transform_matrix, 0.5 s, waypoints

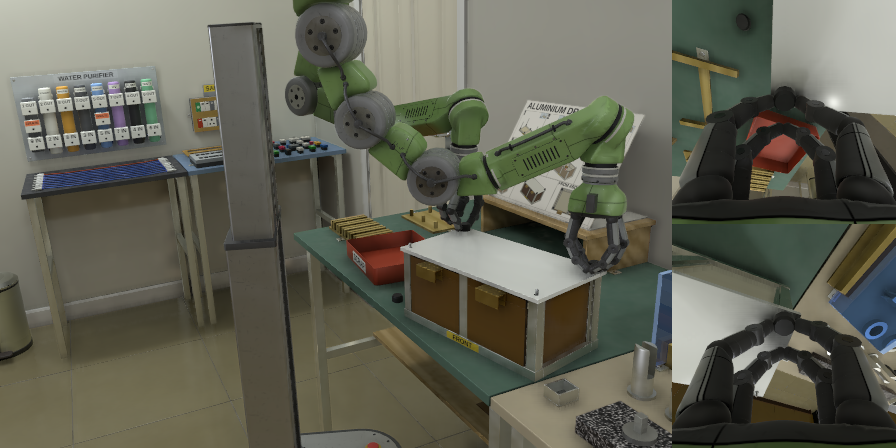R 522 -381 179, -6 -9 -99, 79 -61 1, 19, tips 19 -17 146, 18 18 147, -18 5 145, -18 -5 145. L 348 -75 177, -6 8 -99, -81 -58 0, 19, tips 19 18 145, 18 -17 146, -18 -5 145, -18 5 145. Base. Camera 35 -1417 621, 3 95 -30, 100 -5 -6
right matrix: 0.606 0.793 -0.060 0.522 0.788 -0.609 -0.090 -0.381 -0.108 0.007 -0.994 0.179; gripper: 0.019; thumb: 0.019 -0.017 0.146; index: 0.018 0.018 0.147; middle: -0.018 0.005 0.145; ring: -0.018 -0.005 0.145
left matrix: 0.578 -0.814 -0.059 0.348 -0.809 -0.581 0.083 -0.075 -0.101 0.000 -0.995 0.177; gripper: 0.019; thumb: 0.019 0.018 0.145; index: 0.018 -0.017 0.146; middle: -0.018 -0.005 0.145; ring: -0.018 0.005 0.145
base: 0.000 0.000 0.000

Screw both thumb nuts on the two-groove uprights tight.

right matrix: 0.881 0.464 -0.090 0.517 0.461 -0.886 -0.051 -0.375 -0.103 0.003 -0.995 0.180; gripper: 0.003; thumb: 0.019 0.016 0.127; index: 0.019 -0.030 0.112; middle: -0.018 -0.036 0.111; ring: -0.018 0.036 0.111
left matrix: 0.773 -0.629 -0.086 0.345 -0.626 -0.777 0.063 -0.081 -0.107 0.005 -0.994 0.181; gripper: 0.024; thumb: 0.019 0.021 0.145; index: 0.018 -0.020 0.146; middle: -0.018 -0.008 0.146; ring: -0.018 0.006 0.146
